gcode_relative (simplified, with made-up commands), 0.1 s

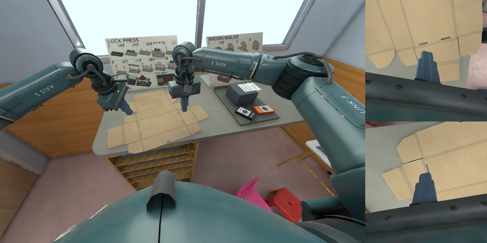R 508 -66 101, -3 0 -100, -21 98 1, 0. L 505 161 108, 15 -19 -97, -96 20 -19, 0. Base. Head -7 46. Camera 109 -10 435, 69 -8 -72, -12 -99 0

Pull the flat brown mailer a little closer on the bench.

T1 G91 G1 X9.0 Y8.3 Z-3.2 A-0.4 B-0.4 C0.7 S0.0
T2 G91 G1 X-1.7 Y-6.6 Z-2.4 A-2.3 B1.3 C6.9 S0.0
